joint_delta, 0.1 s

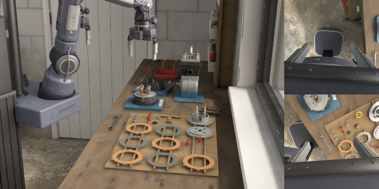R joints 33 -5 0 103 -17 72 -30, 292 -450 284, 0 0 -100, 0 -100 0, 110. L joints -46 28 -6 92 -13 74 46, 376 -20 292, 0 0 -100, 0 -100 0, 110. Torso joints 531. Base. Camera -1190 -1325 668, 82 48 -31, 51 -86 0

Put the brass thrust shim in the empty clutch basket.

R500499500501500500500500 B488473551
